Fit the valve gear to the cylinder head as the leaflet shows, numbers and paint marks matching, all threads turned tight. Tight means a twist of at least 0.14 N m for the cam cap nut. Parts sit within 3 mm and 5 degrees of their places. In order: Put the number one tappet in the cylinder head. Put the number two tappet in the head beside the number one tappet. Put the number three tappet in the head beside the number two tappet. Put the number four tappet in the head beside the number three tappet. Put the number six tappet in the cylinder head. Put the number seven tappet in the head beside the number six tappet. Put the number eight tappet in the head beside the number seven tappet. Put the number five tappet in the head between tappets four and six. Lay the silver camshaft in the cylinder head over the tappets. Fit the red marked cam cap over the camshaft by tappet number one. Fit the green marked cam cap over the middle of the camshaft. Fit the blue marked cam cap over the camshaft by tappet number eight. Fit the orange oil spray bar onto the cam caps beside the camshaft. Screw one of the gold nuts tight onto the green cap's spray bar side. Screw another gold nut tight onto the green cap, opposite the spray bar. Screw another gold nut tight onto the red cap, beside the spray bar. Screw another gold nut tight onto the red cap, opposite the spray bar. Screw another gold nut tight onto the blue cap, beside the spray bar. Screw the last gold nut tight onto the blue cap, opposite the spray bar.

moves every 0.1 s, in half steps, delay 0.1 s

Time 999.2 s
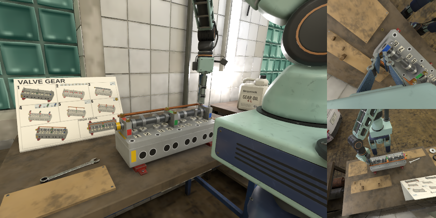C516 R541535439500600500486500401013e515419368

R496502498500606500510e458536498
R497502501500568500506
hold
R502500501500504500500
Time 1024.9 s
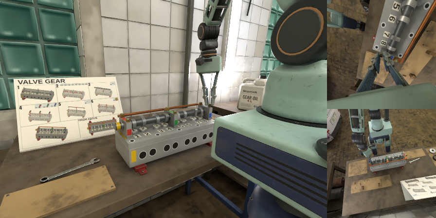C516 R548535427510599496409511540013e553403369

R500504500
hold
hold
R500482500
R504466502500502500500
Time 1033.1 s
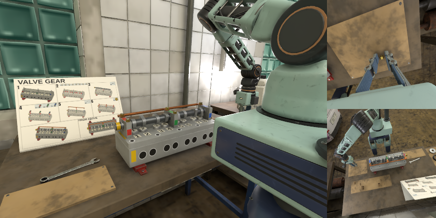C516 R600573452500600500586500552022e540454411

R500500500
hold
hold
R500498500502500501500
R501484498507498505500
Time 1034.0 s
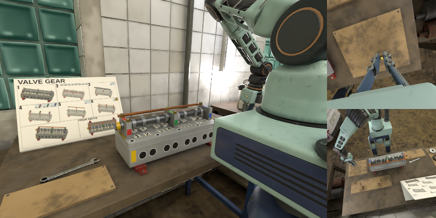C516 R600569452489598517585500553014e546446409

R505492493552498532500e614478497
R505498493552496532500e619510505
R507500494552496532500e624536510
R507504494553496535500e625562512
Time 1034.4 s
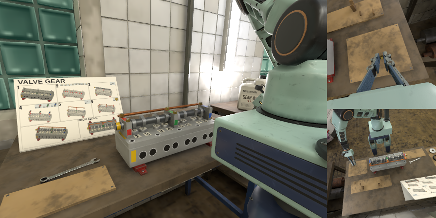C516 R601568450470583547584500554014e569440408

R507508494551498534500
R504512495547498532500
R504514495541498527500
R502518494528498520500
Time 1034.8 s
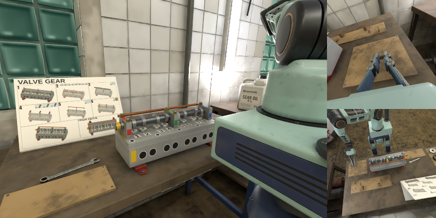C516 R603569449452551571583500556014e595456409

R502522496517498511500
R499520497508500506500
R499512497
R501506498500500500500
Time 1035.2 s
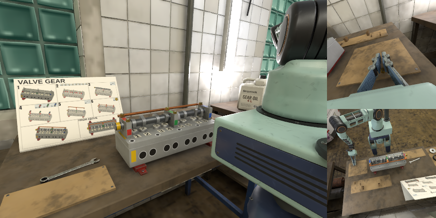C516 R603573448447534578583500556007e605469408

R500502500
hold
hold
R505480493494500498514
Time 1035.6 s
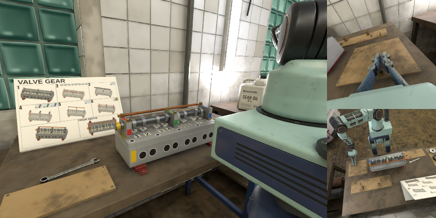C516 R603574448447534578582500557007e606470408

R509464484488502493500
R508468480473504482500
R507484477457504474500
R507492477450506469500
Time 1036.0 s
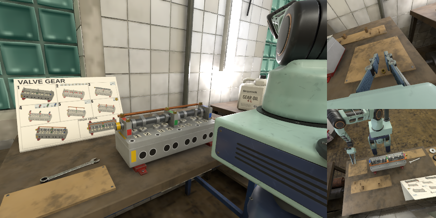C516 R605568445451545574583500555021e600459408

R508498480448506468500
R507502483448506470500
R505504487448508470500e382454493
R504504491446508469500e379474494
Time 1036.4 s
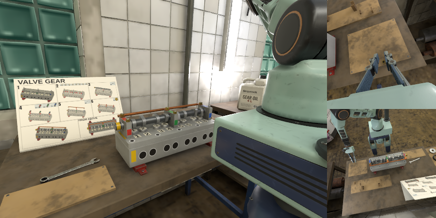C516 R606568440471582548586501551021e577441407

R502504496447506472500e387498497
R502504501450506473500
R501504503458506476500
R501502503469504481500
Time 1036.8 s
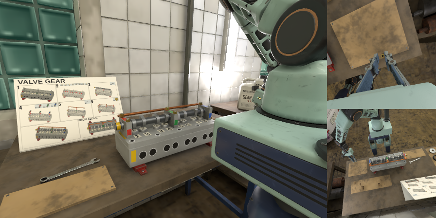C516 R607568440491598515589501546021e554439407

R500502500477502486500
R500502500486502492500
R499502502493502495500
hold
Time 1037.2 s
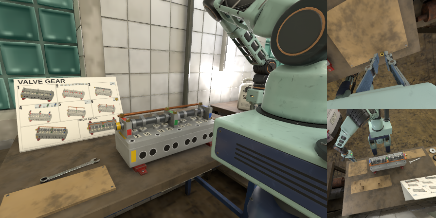C516 R607568440499600501590500544021e544446408

hold
hold
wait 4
R501510498499488502500
R501520498499478502500
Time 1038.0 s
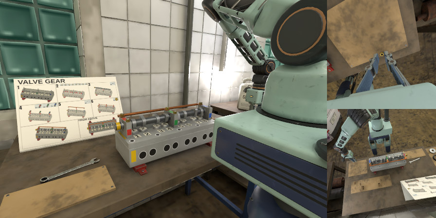C516 R607568440500600500590500543021e543446408

R503522499500482500500
R501520498500490500500e500514506
R501514498
R500508500500500500487
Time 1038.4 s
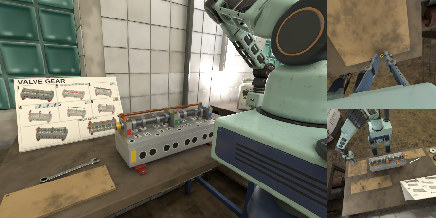C516 R607573439499600500584501554021e545448410

hold
R500500500
hold
hold
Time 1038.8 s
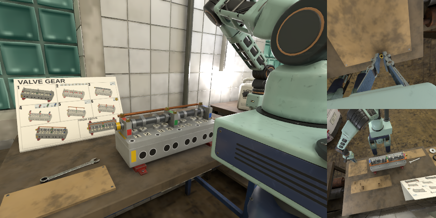C516 R607574439499600500584501554013e545449410

hold
R500496500
R500478500500498500500
R496454498500496500500
R486424497500486500500
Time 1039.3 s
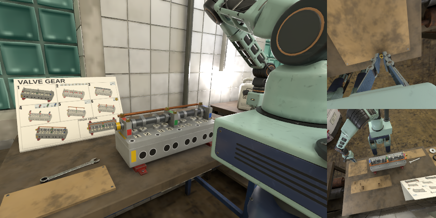C516 R607570440499600500584500555013e545448409

R474404496500472500500e468436457
R452400491498450499500
R434410486498430499500
R423424483498416499500e465426427
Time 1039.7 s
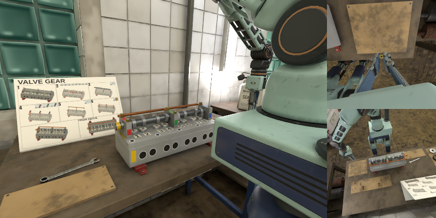C516 R599550438500600501565499576013e539434400

R417440481497410501500e471434428
R413452481497406501500e480440427
R412458483499404502500e489444426
R413462481500406500500e495448427
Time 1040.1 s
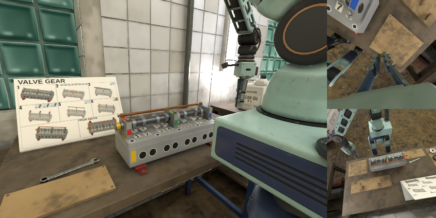C516 R581538434500600500503500600013e533419383

R413464481500406500500e501454429
R411472481499408502500
R413482481497412501500e528462449
R422492485500420500500e543466464
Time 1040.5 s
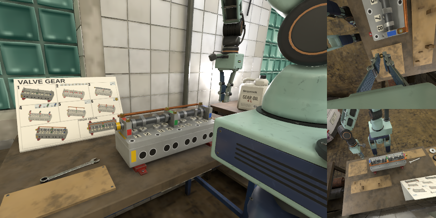C516 R564531431500600500444500583013e533408368

R434498488500432500500e547472476
R452504491499452502500e536484491
R468510493499470502500e522494500
R484512498499486502500e513498505
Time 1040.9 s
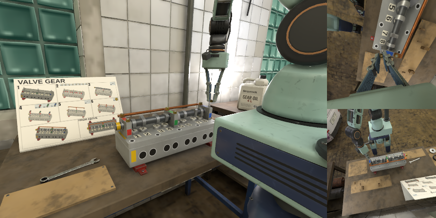C516 R549531428500600500410501543013e541403362

R496508498e508500506
R500504500e506500502
Re503498499
hold
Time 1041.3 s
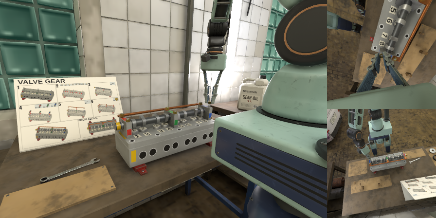C516 R548532427500600499408500540013e543402363

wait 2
R500502500
R501508498
R503512499
R502512501
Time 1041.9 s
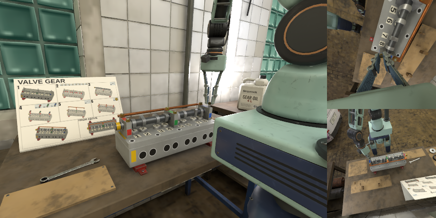C516 R548534427500600499408500540013e543403364

R500510500
R498510499e508500506
R500510500e512500507
R500500500500500500500e498500499
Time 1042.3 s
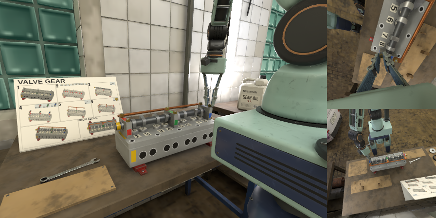C516 R548536427500600500408500540013e543403365

hold
hold
hold
hold
hold
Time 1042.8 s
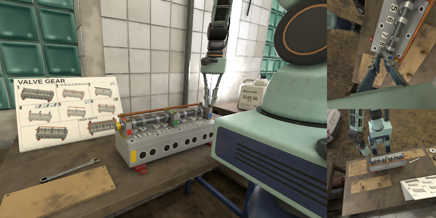C516 R548536427500600500408500540013e543403365

R500500500500548500500
R500500500500596500500
R500500500500614500500e465508496
R501500498498614499500
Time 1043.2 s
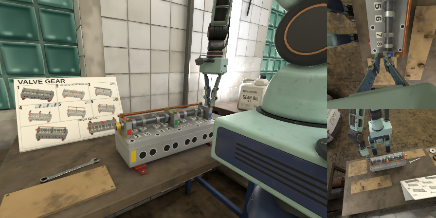C516 R548536427500600500435500576013e541404365

R501500498498616499500
R501502498498616499500e458516496
R501502498498616499500
R501502498498616499500
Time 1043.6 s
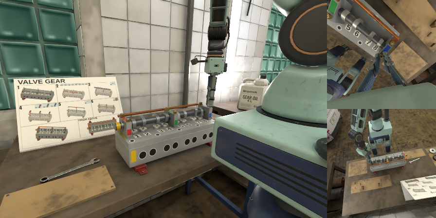C516 R548536427499600500506500600013e533406364

R501502498498614499500e451522497
R499502497498614499500
R499502497496616498500e447530498
R499502497498616499500
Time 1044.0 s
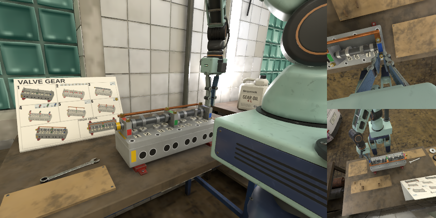C516 R548536427500600500586500550013e523410363

R499502497498616499500e446536500
R499502497498616499500
R499502497498616499500e448542500
R499502497498616499500
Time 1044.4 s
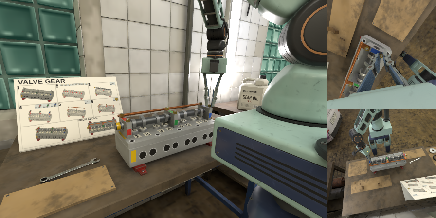C516 R548536427500600500594500466013e513418363

R499502497498614499500e454544501
R499502497498614499500
R499502497498616499500e460548503
R499502497498616499500
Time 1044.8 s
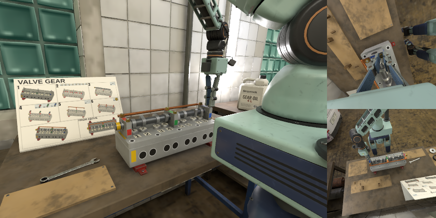C516 R548536427500600500535500406013e503427363

R498502499498616499500e464546503
R498502499498616499500
R498502499500616500500e471546503
R498502499500608500510
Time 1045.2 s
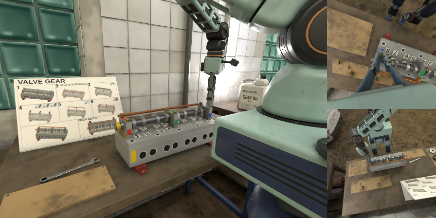C516 R548536427500600500450500413013e496436364

R498502499500568500506
hold
hold
R502500501500492500500
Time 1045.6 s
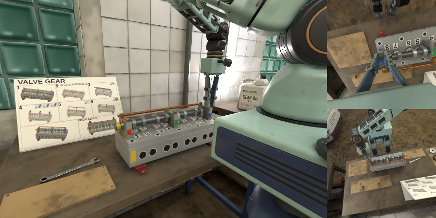C516 R548536427500600500420500440019e492442364

R502500501500452500500e508488501
R500500500500408500500
R500500500500388500500e523460496
R500498500500384500500
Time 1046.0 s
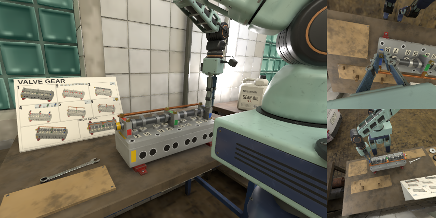C516 R548536427500600500455500411019e494438364

R500500500500384500500e529458497
R500500500502384501500
R501500498502384501500e534456497
R501498498502384501500
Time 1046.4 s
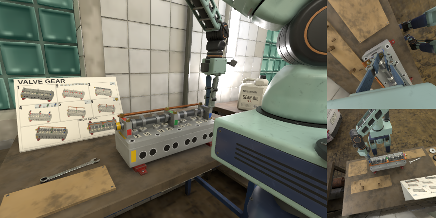C516 R548536427500600500529500404019e501429363

R500500500500384500500e541460500
R500500500500384500500
R500498500500384500500e544462499
R500498500502384501500
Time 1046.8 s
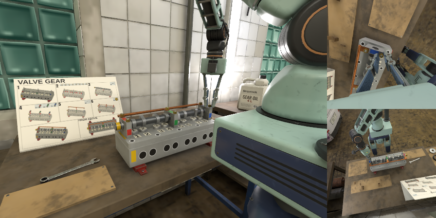C516 R548536427500600499596500471019e510420363

R500500500502384501500e547466502
R500500500500384500500
R498500499500386500500
R500498500502386501500e545476501
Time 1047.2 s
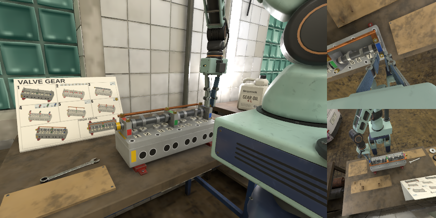C516 R548536427500600500584500555019e521412364

R500498500502384501500
R500500500500384500500
R500500500500386500500
R500500500502384501500e538486503
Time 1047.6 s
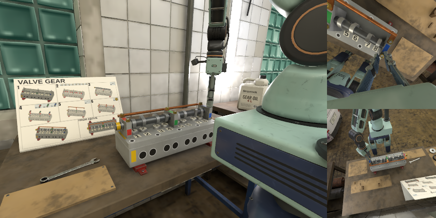C516 R548536427500600500522501597019e531407364

R500498500502384501500
R500498500500386500500
R502500501500386500500
R500500500502394501489
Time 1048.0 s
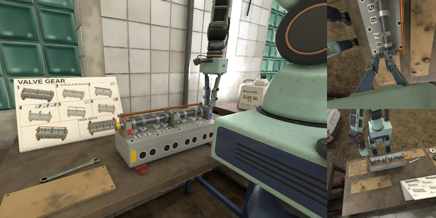C516 R548536427500600499431501573019e539404365

R500500500502434501500
R500500500500476500500
hold
R500500500500510500500
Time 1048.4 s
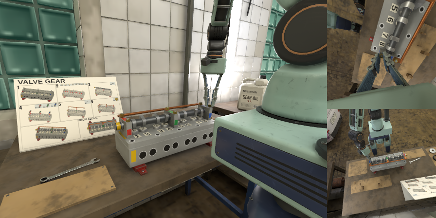C516 R548536427500600500408500539013e544403365

R500500500500550500500
R500500500500592500500
R500500500498610499500e466508495
R501500498498616499500
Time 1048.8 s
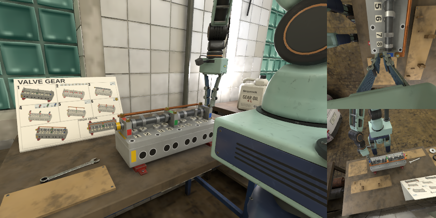C516 R548536427500600500435500576013e542403365

R501500498498616499500
R501500498498616499500e458512496
R501500498498616499500
R501500498498614499500e454518496
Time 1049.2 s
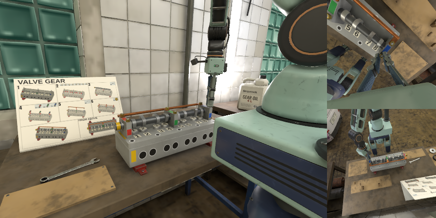C516 R548536427499600500507500600013e534406364

R501500498498616499500
R499500497498616499500
R499502497498616499500e448528496
R499502497498614499500
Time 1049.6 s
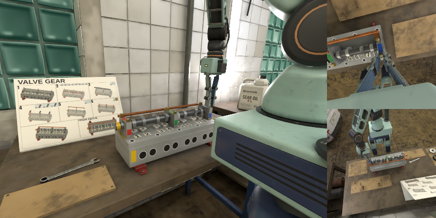C516 R548536427499600500581500559013e525410364

R499502497496614498500
R499502497498616499500e446538500
R499502497498616499500
R499502497498616499500e448542500
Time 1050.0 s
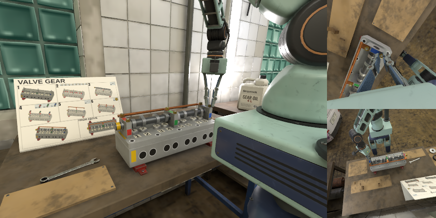C516 R548536427499600500597501477013e514417363

R499502497498616499500
R499502497498614499500e454546501
R499502497498614499500
R499502497498616499500e461548501
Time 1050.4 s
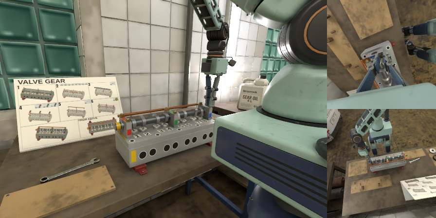C516 R548536427500600500534500406013e504426363

R498502499498614499500
R498502499498614499500e468546504
R498502499498616499500
R498502499500610500510e475542503
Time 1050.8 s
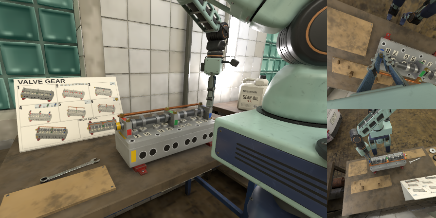C516 R548536427500600500450500413013e496436364

R498502499500566500506
R498502499500524500500
hold
hold
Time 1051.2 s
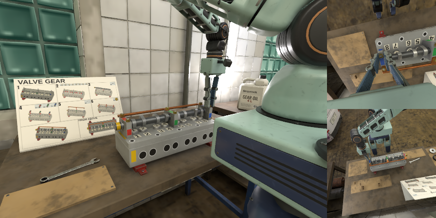C516 R548536427500600500420500440019e493441364

hold
R500500500500452500500
R500500500500402500500e520466499
R502498501500386500500
R502498501500384500500e529458497
